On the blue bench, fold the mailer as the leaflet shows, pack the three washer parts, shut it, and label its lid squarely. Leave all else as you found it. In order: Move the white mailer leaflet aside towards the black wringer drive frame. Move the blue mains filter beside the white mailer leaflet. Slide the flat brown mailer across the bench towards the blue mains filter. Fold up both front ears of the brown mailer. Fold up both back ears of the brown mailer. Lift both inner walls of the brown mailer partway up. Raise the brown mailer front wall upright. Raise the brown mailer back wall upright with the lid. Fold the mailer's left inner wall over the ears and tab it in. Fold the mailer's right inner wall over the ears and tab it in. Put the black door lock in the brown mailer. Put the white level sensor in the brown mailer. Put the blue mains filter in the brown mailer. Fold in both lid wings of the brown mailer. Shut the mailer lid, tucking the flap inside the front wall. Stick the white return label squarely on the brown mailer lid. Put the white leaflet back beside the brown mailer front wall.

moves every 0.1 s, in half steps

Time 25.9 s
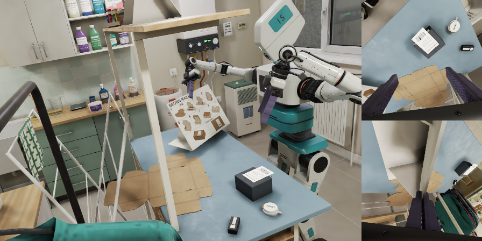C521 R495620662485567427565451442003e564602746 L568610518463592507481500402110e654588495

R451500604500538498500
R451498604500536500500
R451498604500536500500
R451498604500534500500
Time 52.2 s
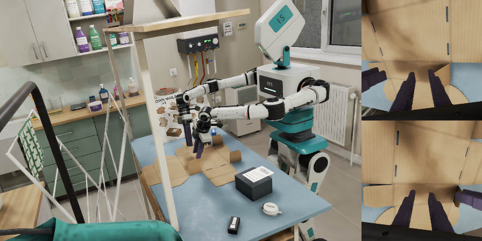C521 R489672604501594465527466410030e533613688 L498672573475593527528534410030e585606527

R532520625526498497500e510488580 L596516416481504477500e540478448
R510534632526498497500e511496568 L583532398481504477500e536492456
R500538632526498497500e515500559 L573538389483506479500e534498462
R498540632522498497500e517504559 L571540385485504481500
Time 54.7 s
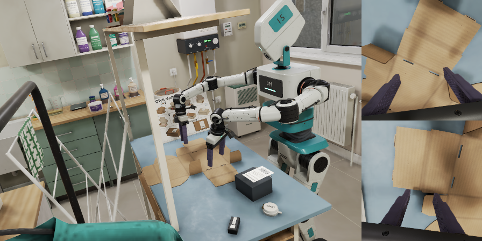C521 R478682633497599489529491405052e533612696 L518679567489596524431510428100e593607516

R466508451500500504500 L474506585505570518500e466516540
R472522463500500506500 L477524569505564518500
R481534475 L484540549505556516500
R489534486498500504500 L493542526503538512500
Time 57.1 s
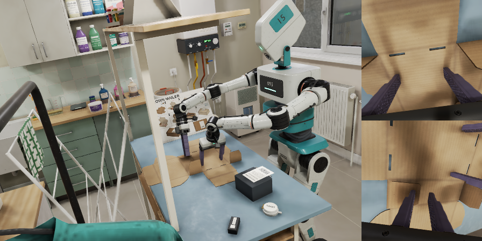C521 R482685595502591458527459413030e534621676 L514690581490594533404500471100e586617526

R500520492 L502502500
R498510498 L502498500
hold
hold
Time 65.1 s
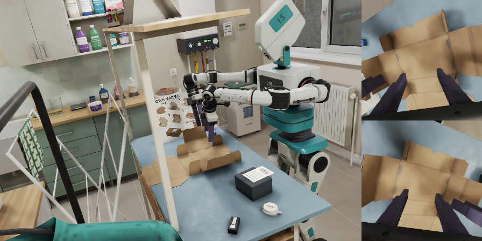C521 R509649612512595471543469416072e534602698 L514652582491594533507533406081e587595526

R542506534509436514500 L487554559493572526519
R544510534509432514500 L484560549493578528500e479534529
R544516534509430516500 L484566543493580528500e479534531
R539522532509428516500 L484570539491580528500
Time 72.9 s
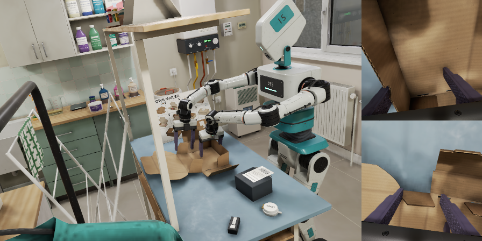C521 R478682613483598494594518529085e533614678 L514690605488594533404498471097e580617537

R529480513
R535480514
R541482516
R547486518
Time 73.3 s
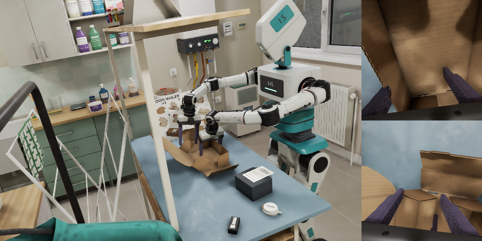C521 R486676616483598494594518529084e532611685 L514690605488594533404498471097e580617537

R551490520505500484500 L496544498
R557498521509500474500e498488500
R561510521509500474500
R557520519507500478488
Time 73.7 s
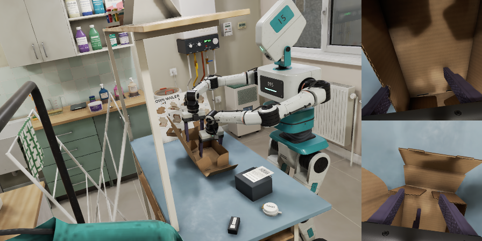C521 R497673620494600498596506529077e532609689 L514690605488594533404497472102e580617537

R541528514507498482500
R526534507
R514536503505498488500
hold
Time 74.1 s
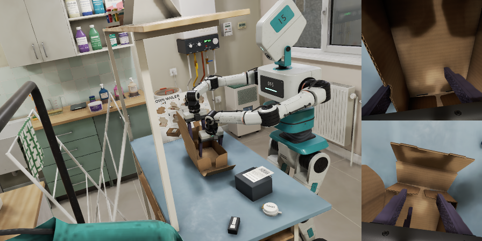C521 R501674621500600500596500530068e533609688 L514690605488594533404498472102e580618537

hold
hold
hold
R498532502502500496489 L500516498500498494505
R498534502 L502484498
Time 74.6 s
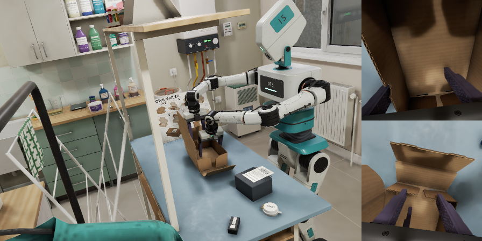C521 R501674620500600500596500530067e533610688 L513690605488594533404498472101e580618537

R498534502 L504442496e502466492
L502404490e505444484
L503400474e507444478
L506412456500498496500e515454471
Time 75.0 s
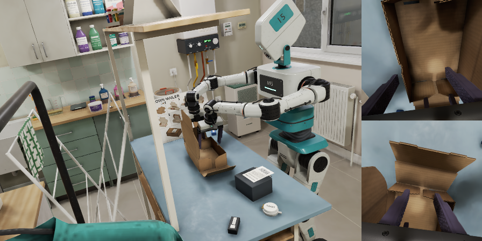C521 R501675620501600500595500530056e532609688 L515673602490594533404499471107e581608534

R498528502502500498500 L511448423500484492500e526470455
L511484397499466488460e539484440
L513502383499450484460
L513502383499440482460
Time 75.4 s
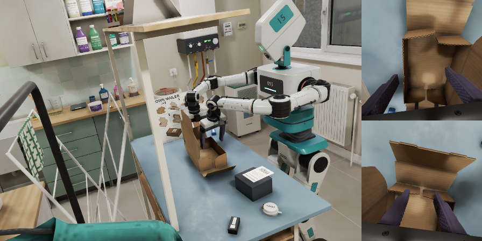C521 R501675620500600500595500530056e532610688 L518666581489595530414506449107e589603522

L513502383499432480500
L513504383499428478500e538488460
L513504383499426478460e537482466
L513504383497426476460
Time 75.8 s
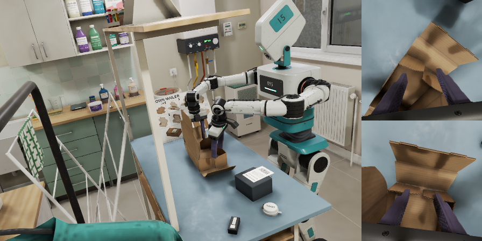C521 R501675620500600500595500530056e532609688 L522665556489597524455517412067e598601512

L513506383497430476460
L511510385499432480460
L509528395499436482460
L508550414497446482463
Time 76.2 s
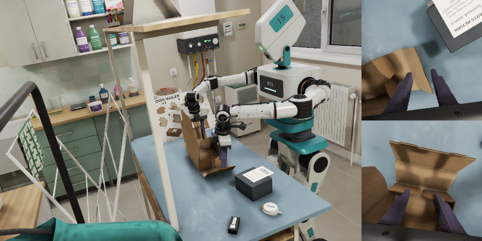C521 R501675620500600500595500530056e532610688 L525668531494598519508519402032e603602508

L502564454497466488500e498520500
L494564498500486496500e492516504
L484532543
L477490575502500502510
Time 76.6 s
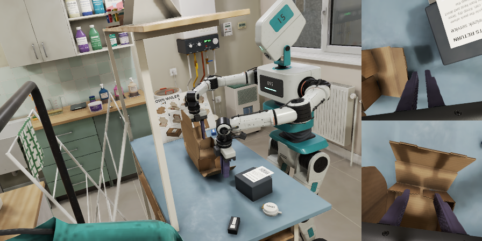C521 R501675620500600500595500530056e532609688 L525679529496598518525518405016e601605509

L474452587508502502500
L474440587512502501522
L470454597514500503500
L469474606516500505527e475494525
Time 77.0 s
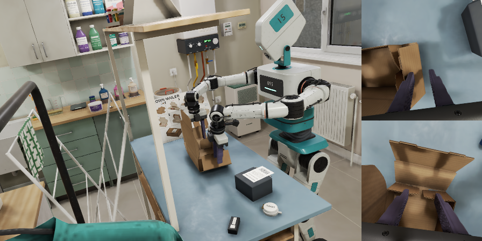C521 R501674621502600500595498530060e532609688 L520667549494597525524526406038e596602514

L472500589512500503500e475500525
L479520565504500500500e477508525
L484536551496500498500e473508529
L486540541490500496500
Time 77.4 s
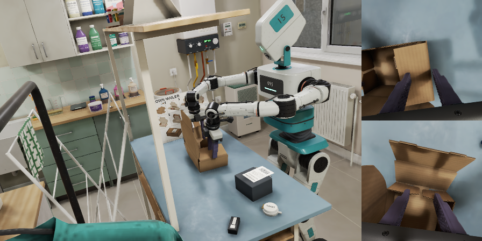C521 R501675620501600500595499530055e532610688 L515670565493596528524529407050e590603520

L489528525
hold
hold
hold
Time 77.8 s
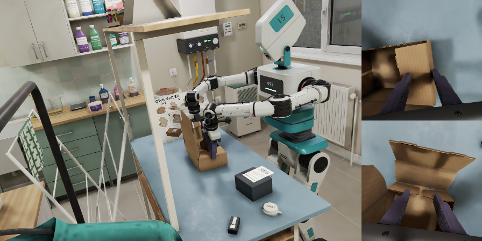C521 R501675620500600500595500530055e532610688 L515672568493596525524526407051e588603523

hold
L496522500488500497500
L496538500476500493500
L496542502472500491500
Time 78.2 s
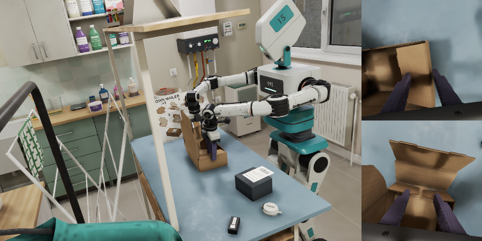C521 R501675620500600500595500530055e532610688 L515677569496599514525515404050e584603529

L496540502474500493494
L498540498480500493500
L498540496486500495487
L498538492
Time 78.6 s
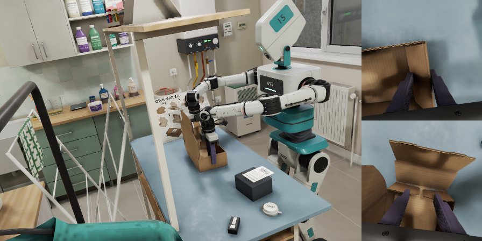C521 R501675620500600500595500530055e532610688 L515684569500600501525501403037e581604535

L500532492496500498491
L498520490498500500500
L499516488500500500490
L499516484500500498490
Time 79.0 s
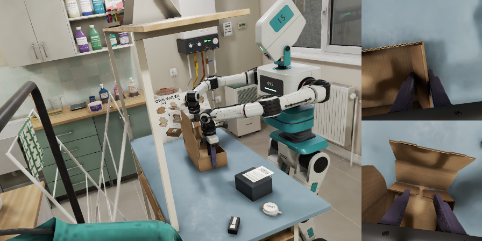C521 R501675620500600499595500530055e532610688 L515687568499600501525501403029e581606534

L501514482498500498490
L501512480498500498490
L501510480498500498490
L501510480498500498490
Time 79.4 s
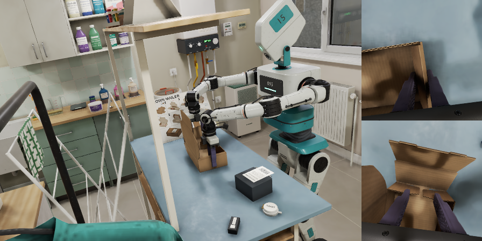C521 R501675620500600499595500530055e533610688 L515687567499600501524501403024e581606534

L501512482498498498490
L501524482498498498490
L501538484498500498490e498512500
L499540484498500496490e498510504
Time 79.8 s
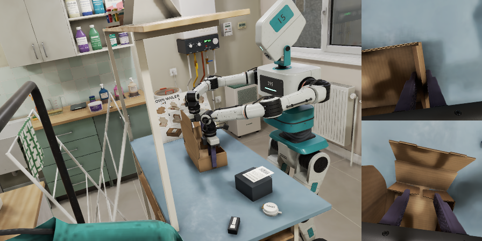C521 R501675620500600499595500530055e532610688 L515688567499600501525502403019e581606533

L499538486496500496490
L499538486
hold
hold
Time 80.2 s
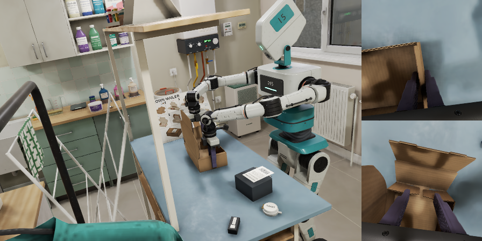C521 R501675620500600499595500530055e532609688 L515688566500600501525501403015e581606534

L500534490498500498494
hold
hold
L500508492
